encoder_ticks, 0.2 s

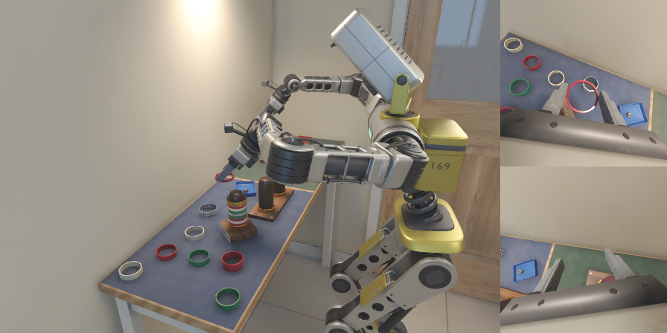R joints 113 76 -106 101 -94 55 15, 540 -379 195, 65 13 -74, 21 -98 1, 76. L joints 105 37 -99 112 59 -76 -99, 532 116 178, 67 0 -74, 0 -100 0, 58. Torso joints 337. Base. Camera 190 1042 640, 24 -88 -41, -97 -25 -3
3339,2915,839,3197,980,2670,2221,76,3242,2470,918,3322,2723,1188,917,58,337,0,0,2048

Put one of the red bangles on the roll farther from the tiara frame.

3340,2915,840,3196,981,2671,2220,76,3258,2422,931,3400,2733,1116,1020,56,336,0,0,2048
